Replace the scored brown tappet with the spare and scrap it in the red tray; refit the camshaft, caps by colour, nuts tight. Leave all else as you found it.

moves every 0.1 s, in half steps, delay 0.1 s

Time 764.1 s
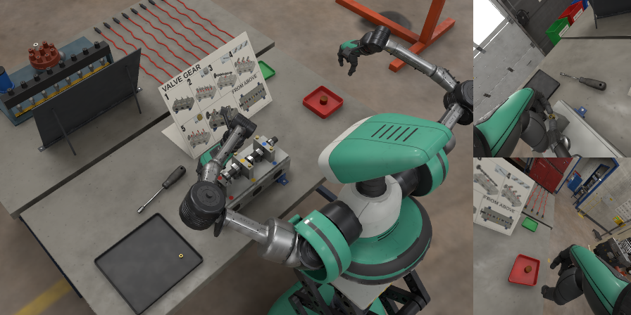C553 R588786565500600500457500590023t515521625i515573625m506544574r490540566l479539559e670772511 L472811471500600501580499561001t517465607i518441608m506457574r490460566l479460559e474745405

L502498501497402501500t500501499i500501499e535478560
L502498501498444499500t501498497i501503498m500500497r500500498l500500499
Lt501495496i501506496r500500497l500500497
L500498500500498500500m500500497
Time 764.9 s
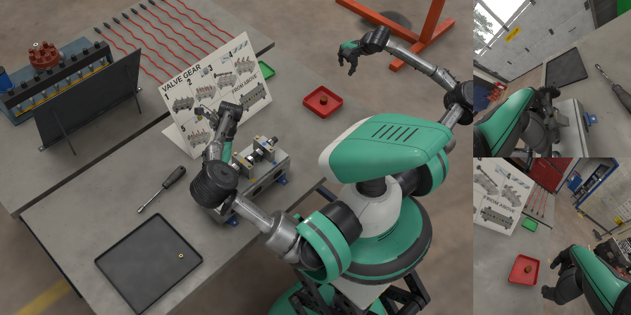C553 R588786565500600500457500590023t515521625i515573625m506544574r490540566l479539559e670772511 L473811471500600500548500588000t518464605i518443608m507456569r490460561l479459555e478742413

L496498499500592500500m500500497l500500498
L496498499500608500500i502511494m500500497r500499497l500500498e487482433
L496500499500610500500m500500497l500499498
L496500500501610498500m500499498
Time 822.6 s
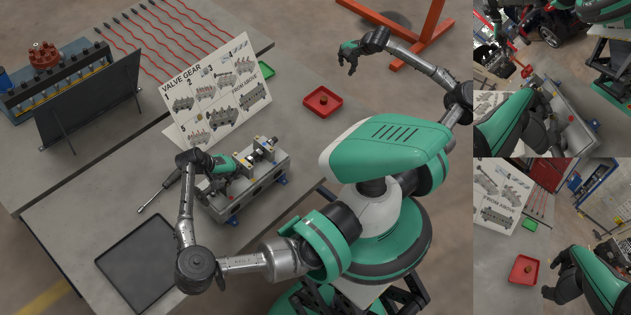C553 R588786565500600500457500590023t515521625i515573625m506544574r490540566l479539559e670772511 L483811460500600500418500443008t518469607i518437607m507456574r490460566l479461559e467763366

Lt500500499
hold
L501496498i500501500
L501484498
L500468500500498500500t500503500i500497500
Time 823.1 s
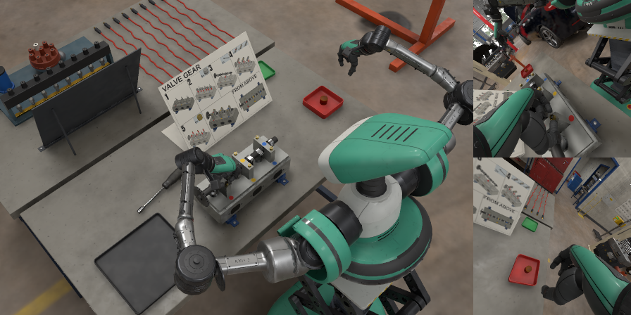C553 R588786565500600500457500590023t515521625i515573625m506544574r490540566l479539559e670772511 L483810460500600500418500443008t518469606i518437607m507456574r490460566l479461560e467763366

L498448499500486500500t499508501i499491500
L494436493500472500500t498513501i498486500
L479430477500454500500t497514506i497484507
L459432461500440500500t497513508i498488508
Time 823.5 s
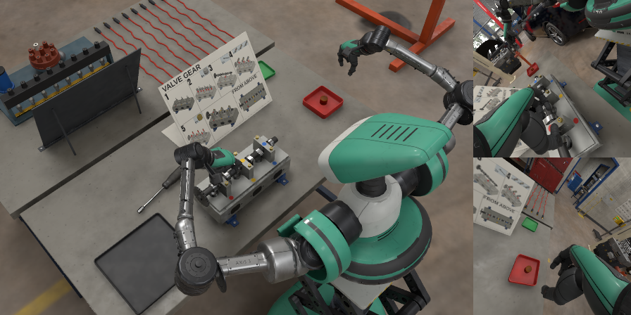C553 R588787566500600500457500590023t515521625i515573625m506544574r490540566l479539559e670772511 L481799459500600500427500431024t516480607i516425608m507456574r490460566l479461560e469762361

L445448447500434500500i499493507
L439464441498434499500
L442474444498434499500i500500501
L446480450499434502500t501501501
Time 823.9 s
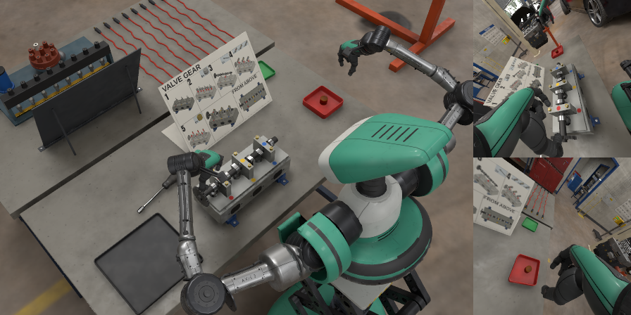C553 R588786565500600500457500590023t515521625i515573625m506544574r490540566l479539559e670772511 L469788448500600500468500405039t514490615i515415617m507456574r490460566l479461560e474769347

L456484458499434502500t501500500
L462486464497434501500
L469488474497434501500
L479492482499438502500
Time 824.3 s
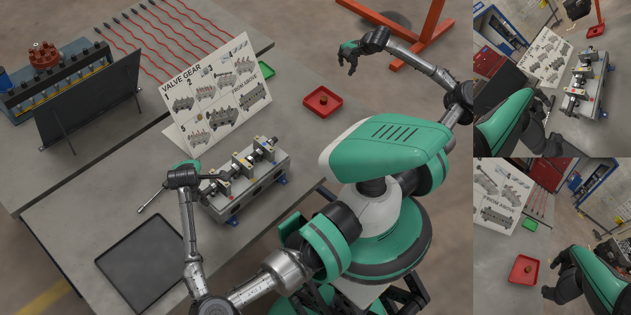C553 R588786565500600500457500590023t515521625i515573625m506544574r490540566l479539559e670772511 L460785439500600500518500402039t515490615i515416617m507456574r490460566l479461560e478774341

L489496489500462500500
L497498497500486500500
hold
hold
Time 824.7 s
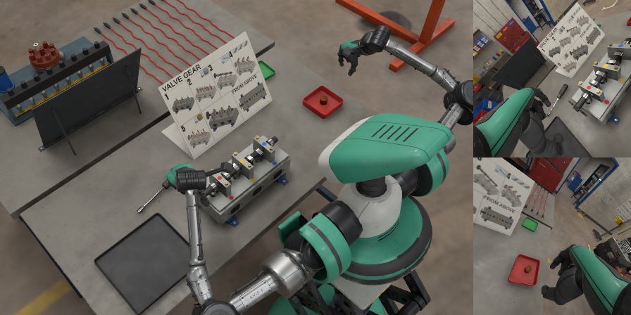C553 R588786565500600500457500590023t515521625i515573625m506544574r490540566l479539559e670772511 L458784437500600501541500409039t515490615i515416617m507456574r490460566l479461560e478775340

hold
hold
hold
hold
